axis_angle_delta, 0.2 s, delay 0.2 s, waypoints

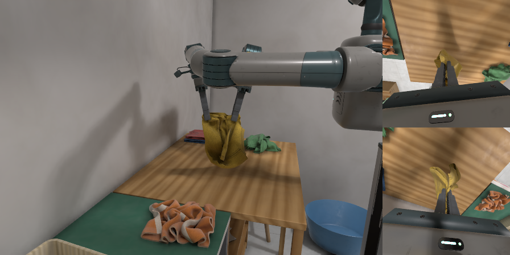R 501 -20 1010, 21 5 -98, -27 96 -1, 6. L 609 4 1011, -21 -5 -98, 27 -96 -1, 7. Base. Camera 334 1135 1254, 28 -93 -24, -96 -29 1

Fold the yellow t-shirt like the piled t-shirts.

right position: -0.1 -0.4 0.2; rotation: 0.00 0.02 1.00 3.0; gripper: 0.3
left position: -0.3 0.2 0.2; rotation: 0.00 0.02 1.00 3.0; gripper: 0.8
base: 0.0 0.0 0.0
